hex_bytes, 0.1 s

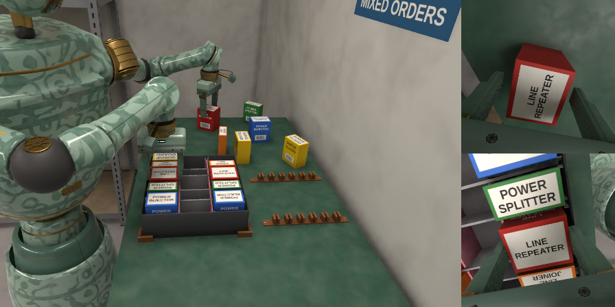R -146 469 703, 0 100 0, -99 0 -11, 69. L -59 481 1176, 0 100 0, -41 0 -91, 80. Base. Camera 558, 2 49 87, 100 -5 0

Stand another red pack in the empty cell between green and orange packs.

8007FB8108008008006AD80080080080080080046A800800800
